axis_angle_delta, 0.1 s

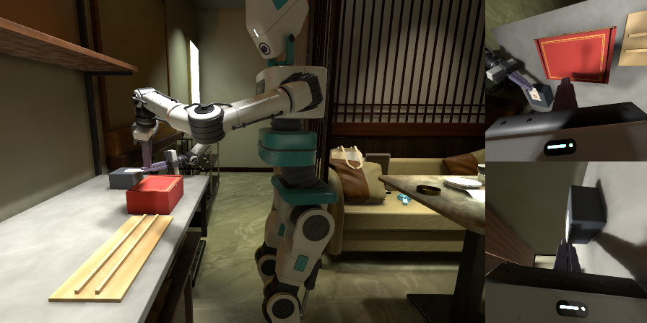R 648 -216 79, 77 64 -7, -10 1 -99, 0. L 566 32 161, 14 -39 -91, 9 92 -38, 0. Base. Camera 303 1023 373, -9 -97 -21, -100 9 1

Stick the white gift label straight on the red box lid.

right position: -0.6 0.3 1.4; rotation: -0.15 0.99 -0.05 0.2; gripper: 0.5
left position: 0.0 0.0 0.0; gripper: 0.1
base: 0.0 0.0 0.0
